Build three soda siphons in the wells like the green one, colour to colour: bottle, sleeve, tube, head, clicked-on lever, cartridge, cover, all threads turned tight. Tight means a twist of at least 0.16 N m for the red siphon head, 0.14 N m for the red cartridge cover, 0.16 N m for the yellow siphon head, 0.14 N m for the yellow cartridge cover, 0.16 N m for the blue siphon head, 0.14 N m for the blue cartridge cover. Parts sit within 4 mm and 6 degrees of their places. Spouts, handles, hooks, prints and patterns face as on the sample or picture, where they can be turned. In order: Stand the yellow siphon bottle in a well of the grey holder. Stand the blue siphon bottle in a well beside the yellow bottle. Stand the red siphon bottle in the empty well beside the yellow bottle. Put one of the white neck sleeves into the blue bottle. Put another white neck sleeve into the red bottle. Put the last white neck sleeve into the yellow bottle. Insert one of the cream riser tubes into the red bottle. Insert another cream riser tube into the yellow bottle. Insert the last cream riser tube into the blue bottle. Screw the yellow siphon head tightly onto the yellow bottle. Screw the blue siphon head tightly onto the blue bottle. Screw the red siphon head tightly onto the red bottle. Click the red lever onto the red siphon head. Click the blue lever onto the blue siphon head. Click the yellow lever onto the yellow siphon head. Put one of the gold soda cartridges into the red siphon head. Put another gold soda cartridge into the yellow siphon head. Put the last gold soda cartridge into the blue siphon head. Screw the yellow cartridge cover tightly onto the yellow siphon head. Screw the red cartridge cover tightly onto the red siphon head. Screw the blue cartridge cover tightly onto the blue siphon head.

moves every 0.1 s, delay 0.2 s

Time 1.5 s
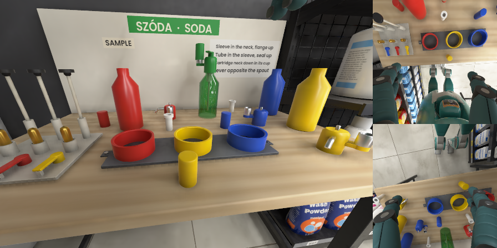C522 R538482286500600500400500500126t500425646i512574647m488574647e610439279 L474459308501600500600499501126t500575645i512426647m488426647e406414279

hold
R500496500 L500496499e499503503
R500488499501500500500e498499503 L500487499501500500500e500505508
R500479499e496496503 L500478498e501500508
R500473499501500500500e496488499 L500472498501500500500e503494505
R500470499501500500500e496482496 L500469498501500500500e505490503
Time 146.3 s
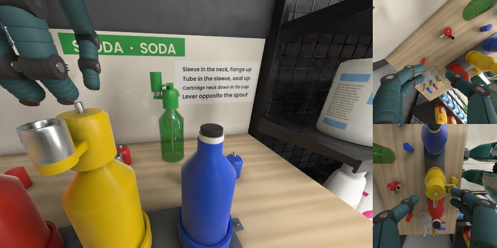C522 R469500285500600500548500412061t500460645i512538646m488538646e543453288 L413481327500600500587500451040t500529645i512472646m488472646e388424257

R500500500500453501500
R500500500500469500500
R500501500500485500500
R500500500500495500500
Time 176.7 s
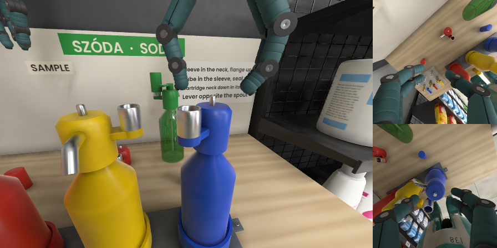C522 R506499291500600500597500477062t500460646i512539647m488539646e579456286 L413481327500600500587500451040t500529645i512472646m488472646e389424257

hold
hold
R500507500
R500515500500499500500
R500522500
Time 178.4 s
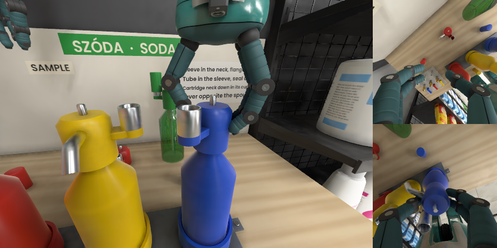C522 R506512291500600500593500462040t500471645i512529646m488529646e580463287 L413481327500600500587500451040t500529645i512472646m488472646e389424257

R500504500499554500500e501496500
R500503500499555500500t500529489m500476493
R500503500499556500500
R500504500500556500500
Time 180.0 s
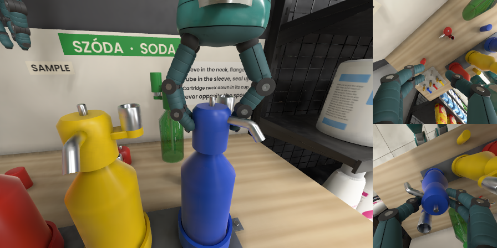C522 R506512291500600500406500535040t500471644i512529646m488529646e581458286 L413481327500600500587500451040t500529645i512472646m488472646e389424257

R500504501499556500500
R500504501500556500500
R500503501500556500500
R500504501499556500500
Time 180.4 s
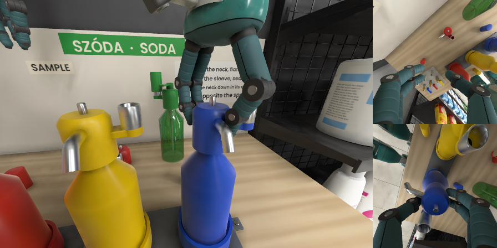C522 R506512291500600500461500592040t500471644i512529646m488529646e581456286 L413481327500600500587500451040t500529645i512472646m488472646e388424257

R500504501499556500500
R500504501499556499500
R500504501499555500500
R500503501499551500500e500495499
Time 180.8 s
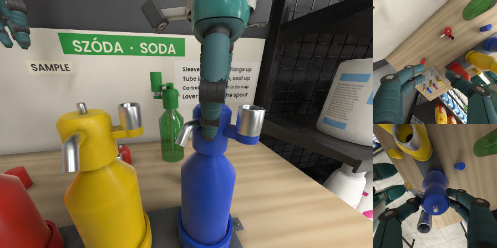C522 R506512291500600500549500587040t500471644i512529646m488529646e581454286 L413481327500600500587500451040t500529645i512472646m488472646e388424257

R501503501499543500500
R500503500499526500500
R500503500
R501503500500502500500
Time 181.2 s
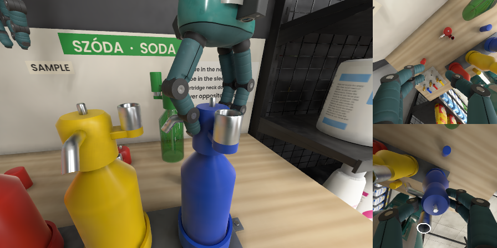C522 R506512291500600500585500553040t500471644i512529646m488529646e581452286 L413481327500600500587500451040t500529645i512472646m488472646e389424257

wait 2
R500502500t500522493i500483496m500482495
R500501500t500508498i500494499m500494499
Rt500499500i500501500m500501500
R501499500
R500488500t500499500i500501500m500501500
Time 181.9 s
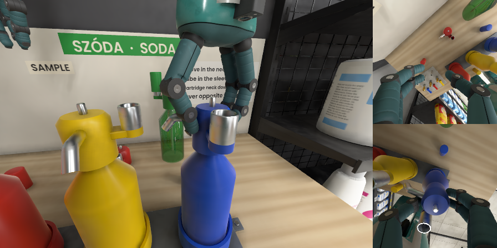C522 R506512291500600500585500552043t500470645i512530646m488530646e580452286 L413481327500600500587500451040t500529645i512472646m488472646e388424257

R500477500500498500500t500498500i500502500m500502500
R500471500500490500500t500493500i500508500m500508500
R500474500500479500500t500492500i500508500m500508500
R500484500500465500500
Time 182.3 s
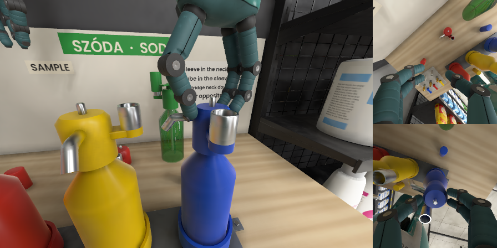C522 R506504291500600500582500558049t500466645i512533646m488533646e580448285 L413481327500600500587500451040t500529645i512472646m488472646e388424257

R500494501500454500500
R501500500500449500500m500501500e500506501
R500500500500448500500
R500500500500448500500
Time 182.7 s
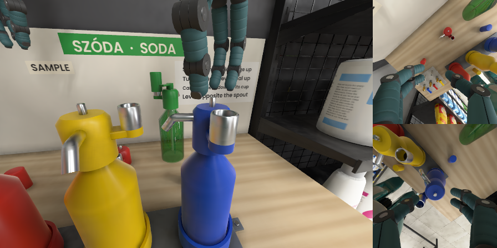C522 R506500291500600500533500594061t500460645i512538646m488539646e580449285 L413481327500600500587500451040t500529645i512472646m488472646e388424257

R500501500500447500500
R500501500500448501500
R500500500500447501500e500505501
R500500500501448500500
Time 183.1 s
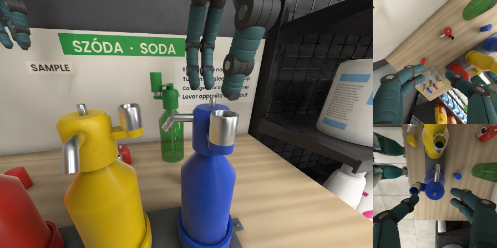C522 R506500291500600500458500591061t500460645i512539646m488539646e580453286 L413481327500600500587500451040t500529645i512472646m488472646e389424257

R500500500501448500500
R500500500500448500500
R500500501500448500500
R500500500501448500500e499504501
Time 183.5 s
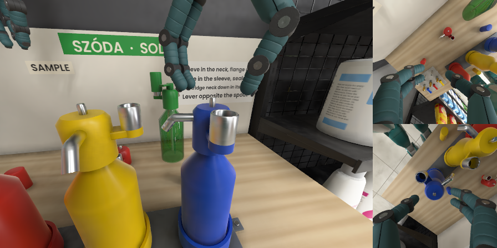C522 R506500291500600500407500535061t500460645i512539646m488539646e579455286 L413481327500600500587500451040t500529645i512472646m488472646e389424257

R500501500501447500500e501493499
R500500500500447500500e502492498
R500499500500448500500
R500501500500448500500
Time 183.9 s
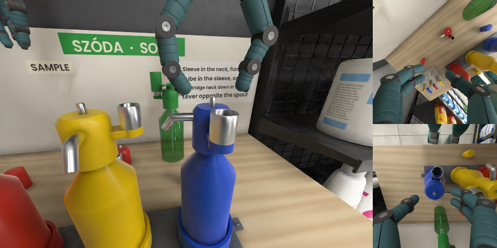C522 R506500291500600500408500460061t500460645i512539646m488539646e579454286 L413481327500600500587500451040t500529645i512472646m488472646e389424257

R500502500500447500500e500506501
R500500500500448501500e502493499
R500499500501448501500
R500499500501448500500e500499500
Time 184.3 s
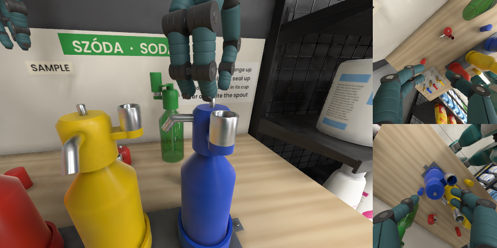C522 R506500291500600500462500407061t500460645i512539646m488539646e580455286 L413481327500600500587500451040t500529645i512472646m488472646e389424257

R500500500501447500500
R500500500500447500500
R500501500500448500500e500499500
R500500500500449500500e501491499
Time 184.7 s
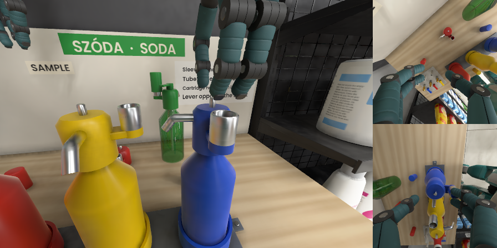C522 R506500291500600500538500407061t500460645i512539646m488539646e579456286 L413481327500600500587500451040t500529645i512472646m488472646e389424257

R500500500501453500500
R500500500500468500500
R500500500500485500500
R500500500500495501500
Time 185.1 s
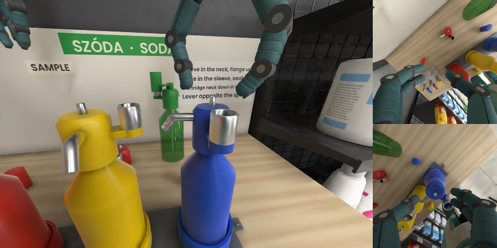C522 R506500291500600500586500448061t500460645i512539646m488539646e579455286 L413481327500600500587500451040t500529645i512472646m488472646e388424257

hold
R500500500500500500500
hold
R500501500
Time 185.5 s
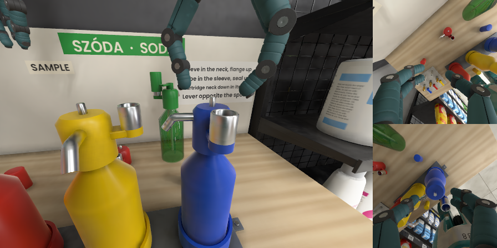C522 R506500291500600500588500452061t500460645i512539646m488539646e580455286 L413481327500600500587500451040t500529645i512472646m488472646e388424257

R500507500
R500515501
R500521501
R500524500t500504500i500496500m500496500
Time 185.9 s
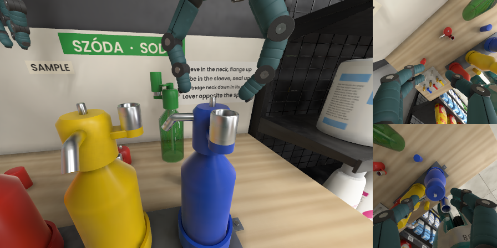C522 R506504292500600500588500452061t500460645i512539646m488539646e580457287 L413481327500600500587500451040t500529645i512472646m488472646e388424257

R500521500t500512500i500488500m500488500e502509500
R500516500
R500508500t500508499i500494499m500494499
Rt500520494i500485496m500485496
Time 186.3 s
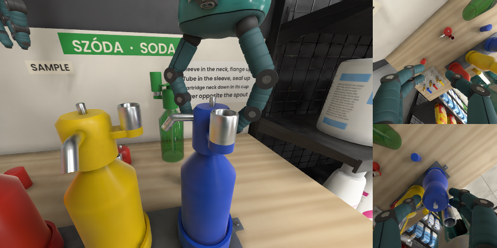C522 R506511291500600500588500452045t500468645i512530646m488531646e580461287 L413481327500600500587500451040t500529645i512472646m488472646e388424257

R500502500t500532487i500476492m500475492
Rt500534485i500473491m500472491
Rt500535485i500472491m500471491
R500501500500503500500
R500503500500518500500t500533486i500473492
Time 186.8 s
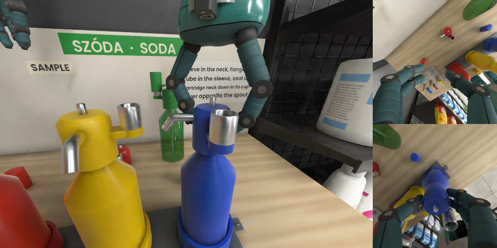C522 R506512292500600500588500453041t500471644i512528645m488530646e580461287 L413481327500600500587500451040t500529645i512472646m488472646e389424257

R500504500500534500500i500474492m500472491
R500505500499545500500
R500505500499550500500
R500505500499551500500t500532487m500473492
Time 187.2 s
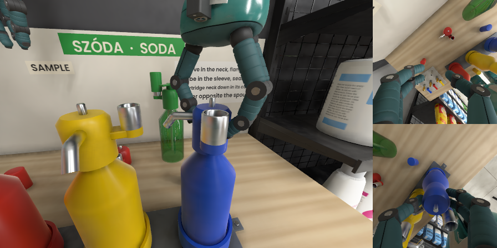C522 R506512292500600500568500426040t500471644i512529645m488530646e580461287 L413481327500600500587500451040t500529645i512472646m488472646e388424257

R500505500499552500500e501497499
R500505500499552499500
R500505500500552499500
R499505500500552500500
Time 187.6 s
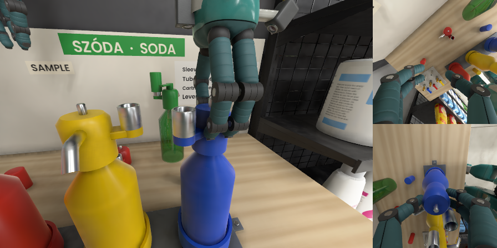C522 R506513292500600500499500400040t500471644i512529646m488530646e581460286 L413481327500600500587500451040t500529645i512472646m488472646e389424257

R500505500499552500500
R500505500499552500500
R500505500499553500500
R500506500499552500500e500497500
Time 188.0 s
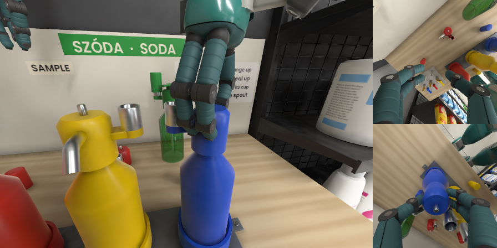C522 R506513291500600500431500428040t500471644i512529646m488530646e581459286 L413481327500600500587500451040t500529645i512472646m488472646e389424257

R500508501499552500500
R499509501499553500500
R499509501499552500500
R500510501499552500500
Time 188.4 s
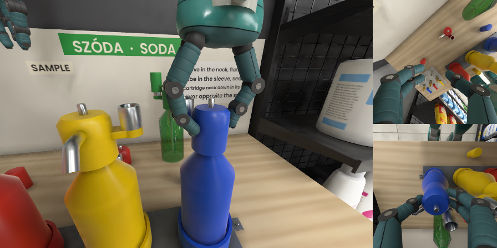C522 R506513291500600501400500495040t500471644i512529645m488530646e581457286 L413481327500600500587500451040t500529645i512472646m488472646e388424257

R500511501499553500500
R500511501499552500500
R500510502499552500500e500499500
R500510502499553500500e500498500
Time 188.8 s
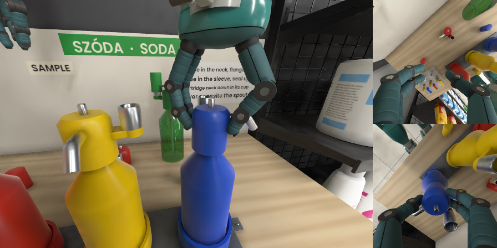C522 R506513291500600501424499565040t500471644i512528645m488530646e581456286 L413481327500600500587500451040t500529645i512472646m488472646e388424257

R500510502499552500500
R500510502499547500500
R500510502499541499500
R501510502499525499500
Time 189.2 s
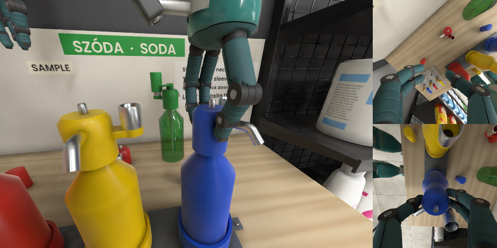C522 R506513291499600500488499599040t500471644i512528645m488530645e581454286 L413481327500600500587500451040t500529645i512472646m488472646e388424257

hold
R501510502499503500500
hold
Rt500525491i500481495m500480495
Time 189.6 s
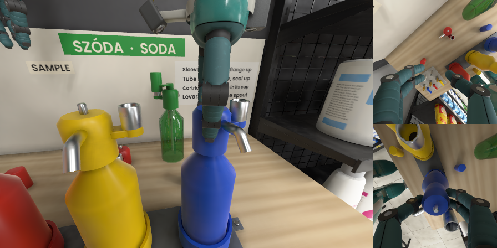C522 R506513291500600500516500599040t500471644i512528645m488530645e581454286 L413481327500600500587500451040t500529645i512472646m488472646e389424257

R501506502t500509498i500493499m500493499
R501502501t500499500i500501500m500501500
R501501501t500498500i500502500m500502500
Rt500498500i500503500m500503500
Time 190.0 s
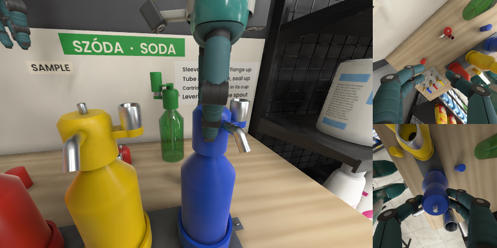C522 R506513291500600500516500599043t500469644i512529646m488530646e581454286 L413481327500600500587500451040t500529645i512472646m488472646e388424257

Rt500497500i500504500m500504500
R500501500500501500500t500494501i500507501m500505501
Rt500493501m500505501
R500501500t500496501i500505501
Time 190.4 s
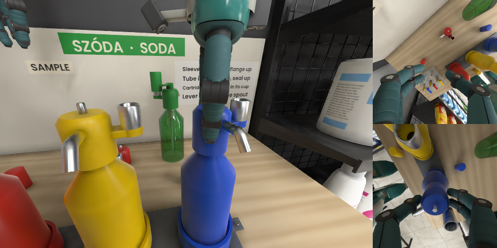C522 R506513291500600500517500598051t500465644i512533646m488534646e581454286 L413480327500600500587500451040t500529645i512472646m488472646e388424257

hold
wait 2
R501501501
hold
R500501500
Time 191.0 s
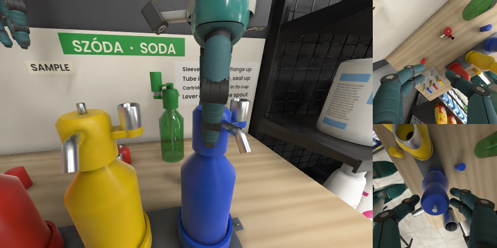C522 R506513291500600500518500598059t500461645i512538647m488537647e581454286 L413480327500600500587500451040t500529645i512472646m488472646e388424257

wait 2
R500490500 L507504504500501500500t500509500i500491500m500491500
R500479500 L514510508500503500500t500512500i500488500m500488500
R500470500 L523521513500505500500
R500465500 L530532517500506500500
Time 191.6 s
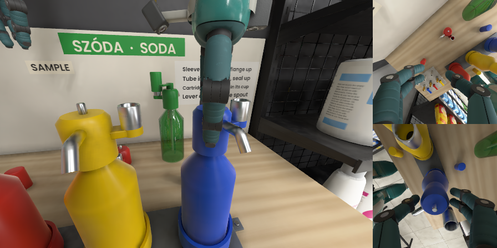C522 R506510291500600500518500598059t500461645i512538647m488537647e581452285 L415482329500600500587500450048t500533645i512468646m488468647e390424259

R501458500 L535541520500507500500
R501454500e497473493 L536545521500508500500e525517528
R500457500 L533549519500507500500e525520526
R500466500 L528552516501506500500e522524524
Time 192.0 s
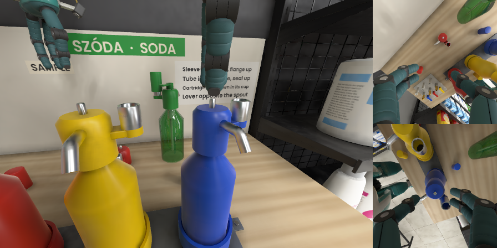C522 R506494291500600500518500598059t500461645i512538647m488537647e580442283 L429496336500600500581500442063t500541645i512460646m488460646e399431270

R500481500 L522558513501505500500e518529521
R500492500 L517559510501504500500e516530518
L513561507e513532515
R500500500 L508559505500502500500e511533513
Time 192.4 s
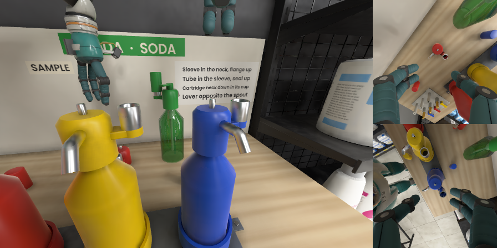C522 R506482291500600500518500598059t500461645i512538647m488537647e579437282 L440519343500600500576500435063t500541645i512460646m488460646e408442279

L504547503e508527509
L502535501e505520505
L501520500e502511502
L500509500e501505500
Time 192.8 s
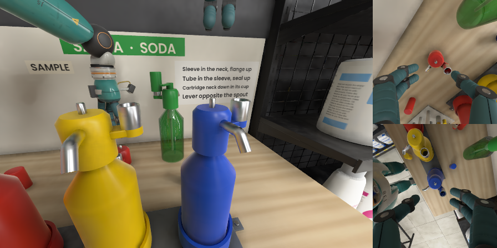C522 R506481291500600500518500598059t500461645i512538647m488537647e579437282 L443541344499600500575500433063t500541645i512460646m488460646e412454284

L500503500
hold
hold
hold
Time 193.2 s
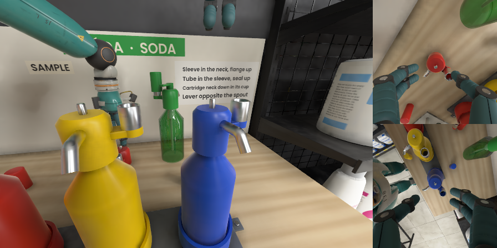C522 R506481291500600500518500598059t500461645i512538647m488537647e579437282 L443546345500600500575500433063t500541645i512460646m488460646e413456284

hold
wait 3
R499500500
hold
hold
